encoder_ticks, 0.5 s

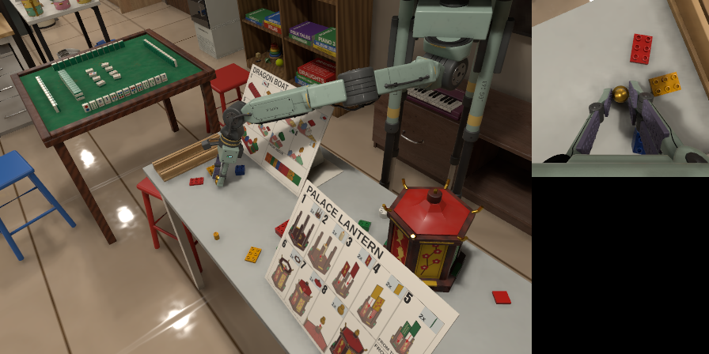R joints 31 105 119 63 76 53 -34, 617 -634 26, 20 -33 -92, -85 -53 0, 26. Torso joints 600. Base. Camera 1485 -39 891, -68 -33 -65, -35 93 -11
2399,3242,3399,2769,2907,2651,1663,26,600,0,0,2048

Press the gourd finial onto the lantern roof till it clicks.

2371,3292,3370,2799,2884,2684,1661,0,600,0,0,2048
